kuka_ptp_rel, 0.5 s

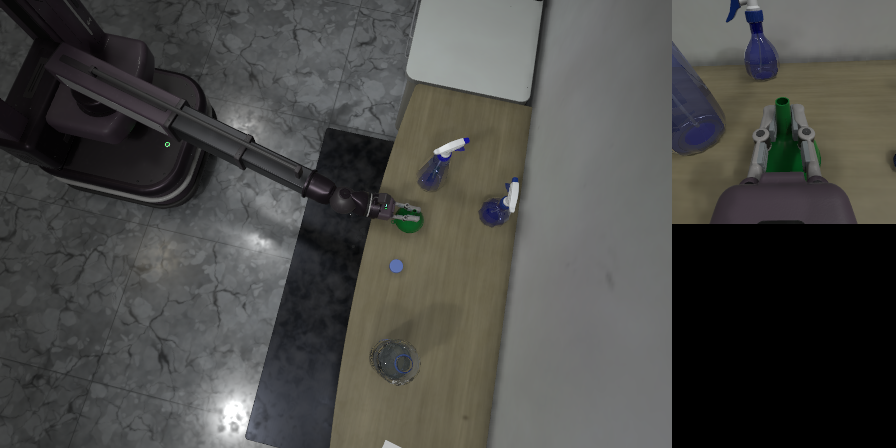R joints 14 191 169 77 -17 102, 1060 -190 60, 100 5 -6, 5 -100 0, 13. Torso joints 73. Camera 925 -548 1177, -6 25 -97, 97 23 0

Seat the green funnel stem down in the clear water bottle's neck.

GRIP(0.0)
SET_torso({t1 45.6})
